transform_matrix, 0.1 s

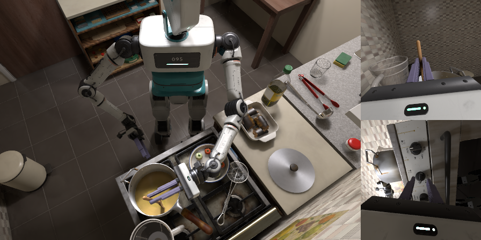R 436 -185 794, 87 49 0, -15 26 -96, 40. L 722 -99 1128, 43 -90 2, -90 -43 0, 11. Base. Camera 864 13 1978, -48 0 -88, 1 100 -1
right matrix: 0.471 -0.146 0.870 0.436 -0.831 0.256 0.493 -0.185 -0.295 -0.956 0.000 0.794; gripper: 0.040
left matrix: -0.006 -0.902 0.432 0.722 0.016 -0.432 -0.902 -0.099 1.000 0.001 0.017 1.128; gripper: 0.011
base: 0.000 0.000 0.000

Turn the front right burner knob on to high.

left matrix: -0.006 -0.902 0.432 0.722 0.016 -0.432 -0.902 -0.099 1.000 0.002 0.018 1.128; gripper: 0.000
